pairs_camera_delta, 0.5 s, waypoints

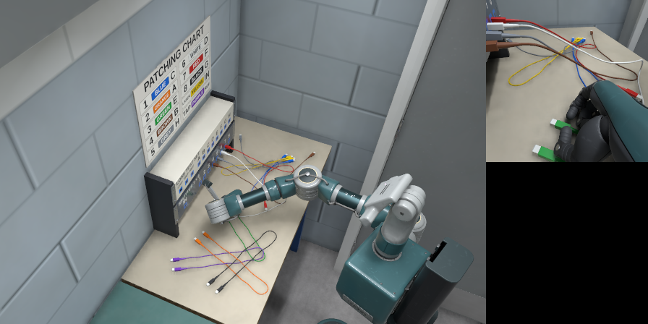R -59 146 1719, -28 20 94, 84 -42 34, 4, tips 19 34 103, 18 62 108, 7 43 74, -10 40 66, -21 39 59. Base. Camera 1345, 4 -69 -72

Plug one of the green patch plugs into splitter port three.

position x=-2 y=-2 z=+0 rotation rx=-0.1 ry=+0.0 rz=+0.0 grip=+6 thumb thumb_x=-4 thumb_y=-6 thumb_z=+7 index index_x=+0 index_y=+0 index_z=+0 middle middle_x=+0 middle_y=+0 middle_z=+0 ring ring_x=+0 ring_y=+0 ring_z=-1 little little_x=+0 little_y=+0 little_z=+0 | base forward=+0 left=+0 turn_left=+0.0
